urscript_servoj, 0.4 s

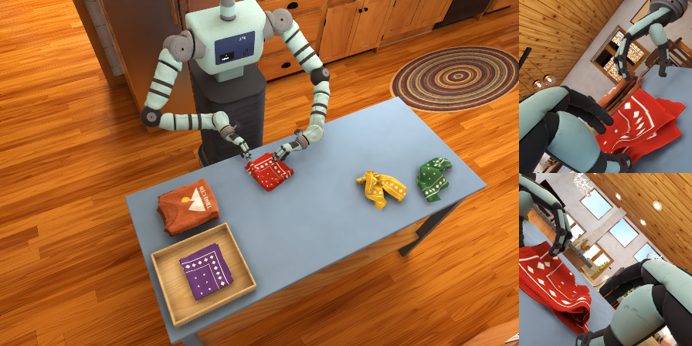R joints 35 49 -72 120 -18 -77 117, 461 -117 884, 65 13 -74, 73 14 67, 49, tips 12 8 104, 18 71 105, 3 70 105. L joints 52 33 -59 65 -44 48 67, 528 9 869, 10 -64 -76, -12 76 -65, 36, tips 13 -15 104, 18 -64 105, 3 -63 105. Torso joints 279. Base. Camera 1304 -494 2098, -50 27 -82, 43 90 3
servoj([0.6157, 0.8610, -1.2545, 2.0990, -0.3083, -1.3476, 2.0420]) # right
rq_move(99) # right
set_thumb([0.012, 0.008, 0.104]) # right
set_index([0.018, 0.071, 0.105]) # right
set_middle([0.003, 0.070, 0.105]) # right
servoj([0.9069, 0.5770, -1.0352, 1.1284, -0.7676, 0.8439, 1.1762]) # left
rq_move(141) # left
set_thumb([0.013, -0.015, 0.104]) # left
set_index([0.018, -0.064, 0.105]) # left
set_middle([0.003, -0.063, 0.105]) # left
set_torso([0.279])
set_base([0.000, 0.000, 0.0000])

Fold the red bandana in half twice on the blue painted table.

rq_move(98) # right
set_thumb([0.013, 0.008, 0.105]) # right
servoj([0.9173, 0.5578, -1.0402, 1.1179, -0.7682, 0.8310, 1.1856]) # left
